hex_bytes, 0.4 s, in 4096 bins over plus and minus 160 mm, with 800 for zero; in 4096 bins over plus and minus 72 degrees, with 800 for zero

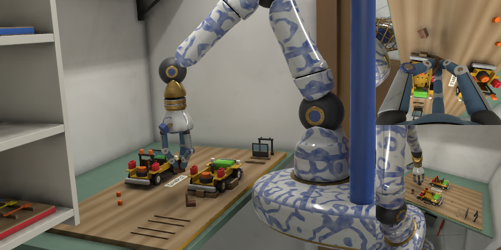R -43 354 1260, 1 100 -1, -65 1 76, 1, tips 0 -15 146, 6 2 147, -5 2 147. Base. Camera 471, -1 20 98, 100 6 0

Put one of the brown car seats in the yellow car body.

5467B17A17FD810B50EF3800800800800800800800800800800800800
